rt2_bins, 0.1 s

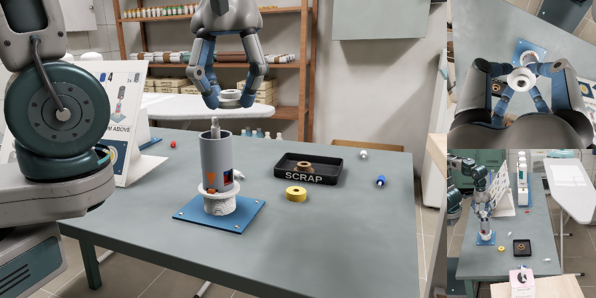R 390 -257 224, 1 -1 -100, 37 93 -1, 53, tips 0 -36 157, 36 0 157, 0 36 157, -35 0 157. Base. Camera -99 -521 328, 82 47 -33, 48 -87 -5

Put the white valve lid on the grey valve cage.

0 128 133 122 128 128 128 195 128 128 128 128 128 128 128 128 128 128 128 128 128 128 128
